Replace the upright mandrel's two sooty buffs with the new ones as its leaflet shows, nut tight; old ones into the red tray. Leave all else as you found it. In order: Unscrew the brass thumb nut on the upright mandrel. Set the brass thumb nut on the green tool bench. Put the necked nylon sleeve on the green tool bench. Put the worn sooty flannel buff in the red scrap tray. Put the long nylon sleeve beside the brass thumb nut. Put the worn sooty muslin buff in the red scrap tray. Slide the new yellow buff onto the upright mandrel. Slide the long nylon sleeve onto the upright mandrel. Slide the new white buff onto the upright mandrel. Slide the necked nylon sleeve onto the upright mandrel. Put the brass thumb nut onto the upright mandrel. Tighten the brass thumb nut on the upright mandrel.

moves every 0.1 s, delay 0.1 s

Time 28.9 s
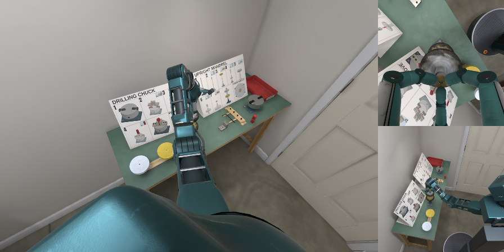C552 R502640385500600500456500410018t500483636i514508636m485509636e502613310 E546552

R500501499501485501500t500499500i500500501m500500501
R500501499500514501500i501501500m499501500
R500501499500537501500t500498500i502501500m498501500
R499501500500550500500t500497500i503502500m498501500
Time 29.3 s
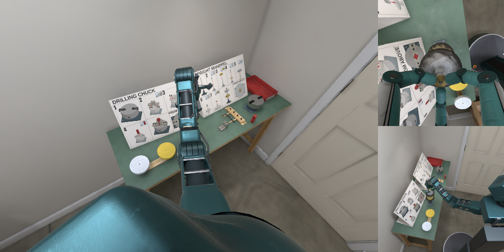C552 R502640385500600500463500407019t500482636i515509637m484509636e501612311 E546552

R499501500500554499500t500495500i504502500m496502500
R499499501500554499500
R500499501500553500500t500502501i498499500m501499500
R500499501500549500500t500506501i495497500m504498500
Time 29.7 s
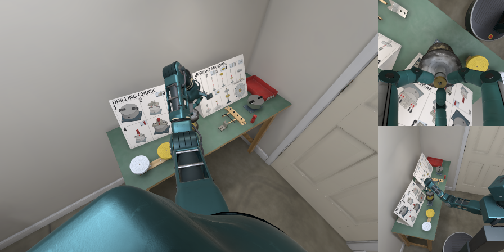C552 R502640385500600500409500459028t500477636i518511637m481511636e496601316 E546552

R500499501500545500500
R500499500500533499500t500505500i496498500m504498500
R501500499500517499500t500504497i494496495m505497496
R500501500500496500500t500508493i487492489m512493491
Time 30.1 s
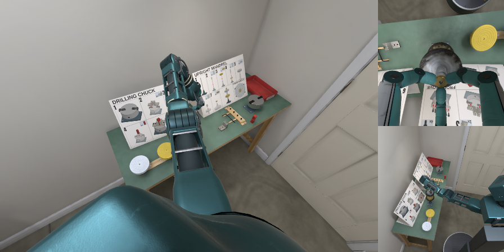C552 R502640385500600500401500514019t500483637i515509638m484509637e495586322 E546552

R500501500500477501500t500504496i491495493m508495494
R500501500500464500500t500503498i493496495m507496496
R500501500500454500500t500504498i492495495
R500501500500448500500t500504497i491495494m508495495
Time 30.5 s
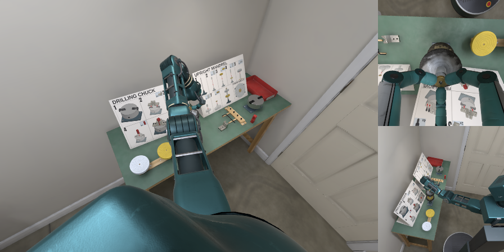C552 R502640385500600500402500479018t500483636i514508636m484509636e496600317 E546552

R500501500500446500500
R500501500500445500500
R500501499500445500500
R500501499501450500500t500503499i494497496m506497497
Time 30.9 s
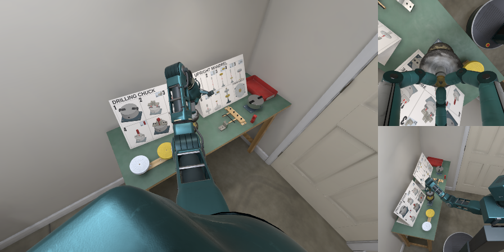C552 R502640385500600499444499417018t500483635i514508636m484509636e501611311 E546552

R499501499501469500500t500501500i498499499m502499499
R499501499501493500500t500499500i501500500m499500500
R499501499500521500500t500498500i501501500m499501500
R499501500500542500500t500498500i502501500m498501500
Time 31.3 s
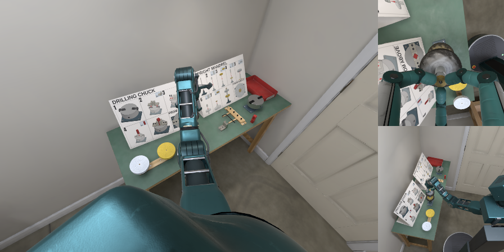C552 R502640385500600500472500404019t500482636i514508636m484509636e502613310 E546552

R500501500500552500500t500498500i503502500m497502500
R500500500500554500500t500496500i504502500m497502500
R500499500500554500500
R500499501500552499500t500504501i497498500m503498501
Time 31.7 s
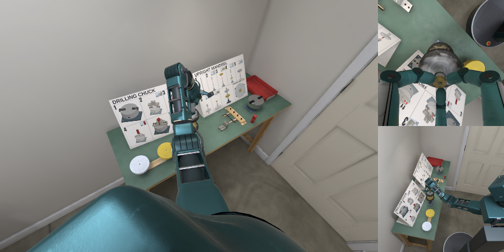C552 R502640384499600500415499448026t500478636i518510636m481511636e497604315 E546552

R500499501500547499500
R500499501500542499500m504498500
R500499500500528500500t500500499
Rt500507494i490494492m510494492
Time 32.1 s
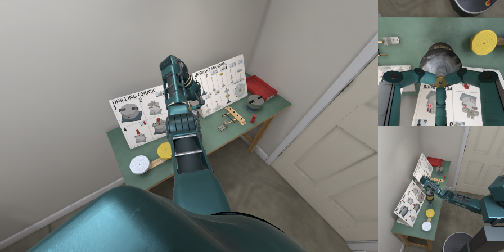C552 R502640385500600500400500510020t500482637i515509637m484509637e495587322 E546552

R500501500500490500500t500508494i488493491m511493491
R500501500500473500500t500505498i493496495m508496495
R500501500500460500500t500505497i492495494
R500501500500452500500t500506497m509495494
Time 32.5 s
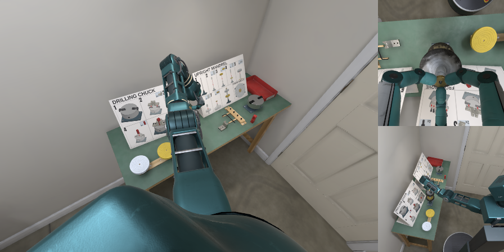C552 R502640385500600500400500490018t500483635i514508636m485509636e496597319 E546552

R500501500500447500500i491494493m510494493
R500501500500445500500
R500501500500445500500t500507496i489494492m511494492
R500501500501445500500
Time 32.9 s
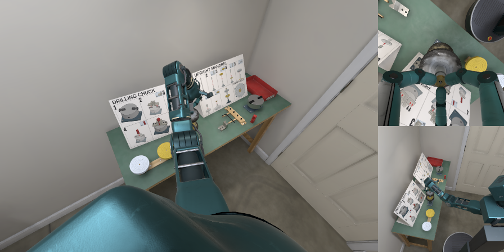C552 R502640385500600499433499425018t500483635i514508636m485509636e499610312 E546552

R500501500501455500500t500504498i494496496m507496496
R500501500501476500500t500501500i499500500m501500500
R500501500500502501500t500499500i501500500m499500500
R499501500500529501500t500498500i502501500m498501500
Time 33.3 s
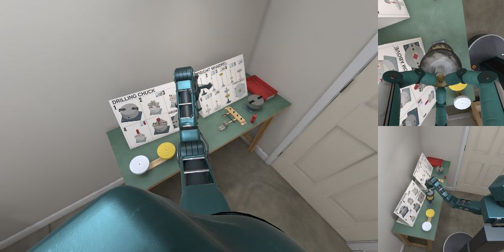C552 R502640385500600500477500403018t500482636i514508636m485509636e503613310 E546552

R499502500500547500500t500497500i503502500m498501500
R500501500500553500500t500497500i503502500m497502500
R500499500500554500500t500496500i503502500m497502500
R500499500500554499500
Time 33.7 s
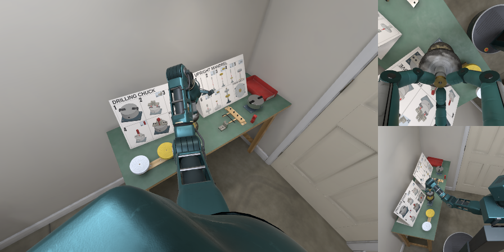C552 R502640384499600500423499436025t500479636i517510636m482510636e498606314 E546552

R500499501500551499500t500505501i496498501m504498501
R500499501500546499500t500506501i496498500m504498500
R500499501500539500500i496498500m504498500
R500500500500523500500t500499500i499500500m501500500
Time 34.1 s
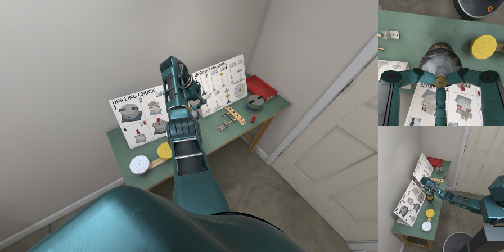C552 R502640385500600500400500501020t500482637i515509636m484509637e495589321 E546552

R500500499500505500500t500505496i493496495m507496495
R500501499500484500500t500502498i496497497m504498497
R500501500500469500500t500502499i496498498m504498498
R500501500500457500500
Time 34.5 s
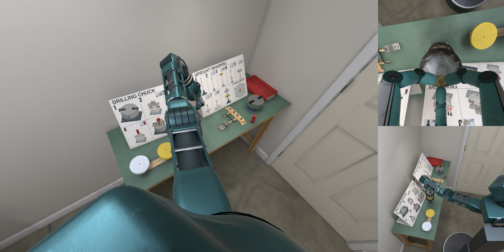C552 R502640385500600500400500506018t500482635i515508636m485509636e495590321 E546552

R500501500500450500500
R500501499500446500500
R500501499500445500500
R500502500500445500500
